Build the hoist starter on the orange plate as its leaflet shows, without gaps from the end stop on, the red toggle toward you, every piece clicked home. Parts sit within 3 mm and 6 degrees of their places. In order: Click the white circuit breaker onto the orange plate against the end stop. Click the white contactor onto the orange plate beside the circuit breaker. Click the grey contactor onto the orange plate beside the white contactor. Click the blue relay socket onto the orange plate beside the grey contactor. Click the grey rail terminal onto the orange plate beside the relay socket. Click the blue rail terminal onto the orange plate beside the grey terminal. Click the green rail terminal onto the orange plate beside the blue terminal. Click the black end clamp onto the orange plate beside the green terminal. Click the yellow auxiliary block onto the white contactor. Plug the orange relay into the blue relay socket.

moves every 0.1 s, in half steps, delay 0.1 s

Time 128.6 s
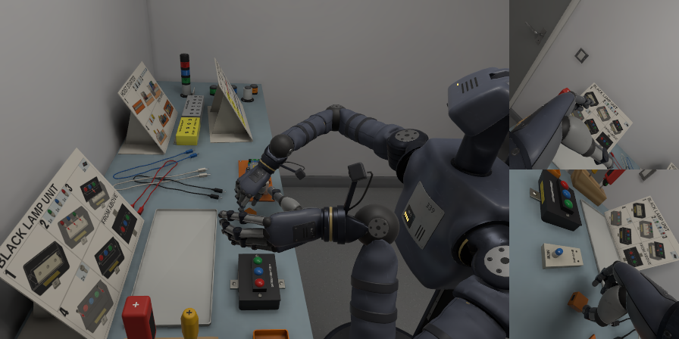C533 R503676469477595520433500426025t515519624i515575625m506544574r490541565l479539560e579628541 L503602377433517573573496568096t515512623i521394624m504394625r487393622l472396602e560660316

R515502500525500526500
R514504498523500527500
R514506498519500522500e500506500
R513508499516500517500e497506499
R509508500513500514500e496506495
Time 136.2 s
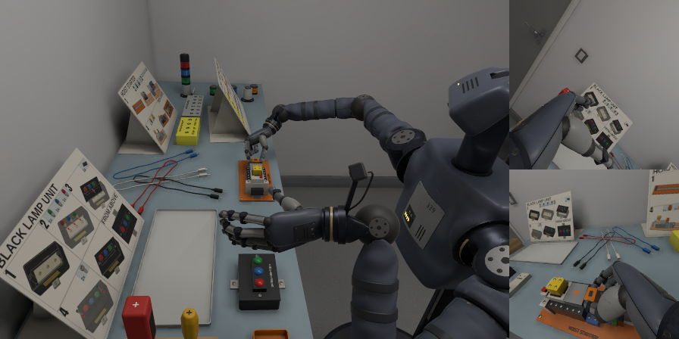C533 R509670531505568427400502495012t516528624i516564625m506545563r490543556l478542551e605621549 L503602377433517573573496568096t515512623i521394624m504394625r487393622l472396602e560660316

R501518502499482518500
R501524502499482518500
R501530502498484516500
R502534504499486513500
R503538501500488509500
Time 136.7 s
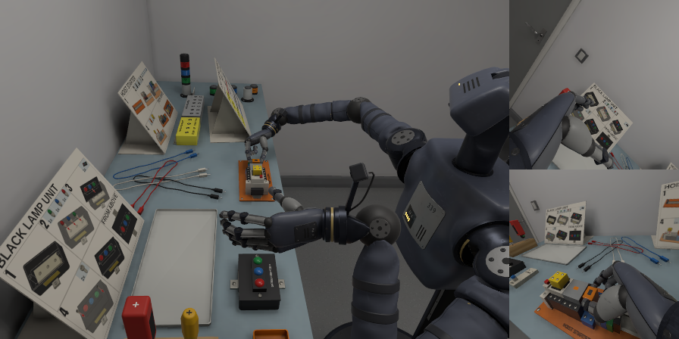C533 R509673531504567426403485481011t522529623i516564625m506545563r490543556l478542551e600624548 L504602377433517573573496568096t515512623i521394624m504394625r487393622l472396602e560660316

R503536501502494504500
R503538501
hold
hold
R502528499502500495500
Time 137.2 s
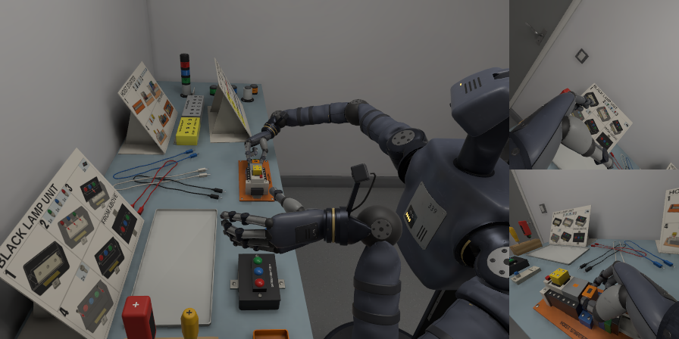C533 R509673532503567426404482479010t525530623i516565625m506545563r490543556l478542551e599625548 L504602377433517573573496568096t515512623i521394624m504394625r487393622l472396602e560660316

R502516499503504492500
R501508497503510483500
R501500497502516479500
R501500497502512486500
Rt500533485
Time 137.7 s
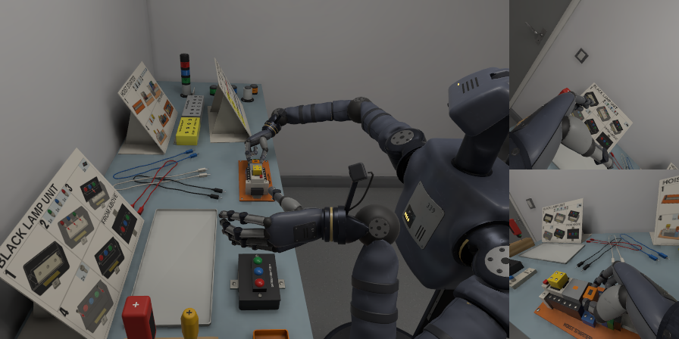C533 R509672531505568427401493487011t520529623i516565625m506545563r490543556l478542551e603622549 L503602377433517573573496568096t515512623i521394624m504394625r487393622l472396602e560660316

R500502500
hold
Rt503534485
hold
Rt502526490i505472489
Rt500509498i501490498
R502500499500500500500t500499500i501501500
R501498497t500498500i501502500
R499494498t500497500i501502500
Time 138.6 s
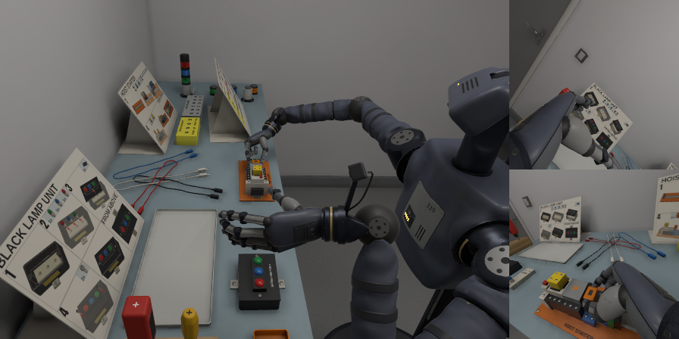C533 R509672531505568427401493487014t520527624i515567626m506545563r490543556l478542551e603622549 L503602377433517573573496568096t515512623i521394624m504394625r487393622l472396602e560660316

R500480500t500496500i500503500
R502466499t498488500i500511499m500499505r500499502l500499504
R502448499t497485501i500515500m500499506r500498506l500499503
R501434497t497489501i500511500m500500506r500499505l501498506
R506432493m500500506l501499503
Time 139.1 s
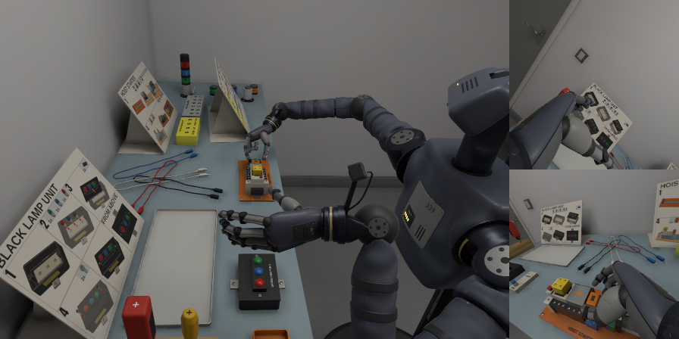C533 R509663531505568427401493487034t517513624i516581626m506544568r490541560l478540554e605620549 L503602378433517573573496568096t515512623i521394624m504394625r487393622l472396602e560660316

R511438486t498498500m500500505r500500502l500500503
R519452474r500500502l500500502
R528466464r500500502
R538472452r500500502
R544470445l501500501
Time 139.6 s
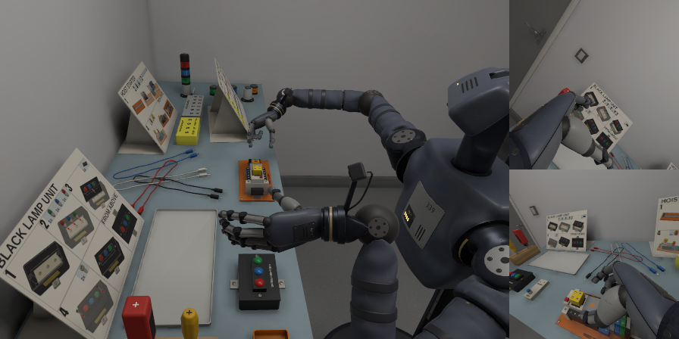C533 R514649524505568427401493487039t515510625i516583626m506544574r490541564l478539558e615614550 L503602378433517573573496568096t515512623i521394624m504394625r487393622l472396602e560660316

R538466452r500499501
R528464464r500499501
R518470477
R511478486m500500501
R506488493
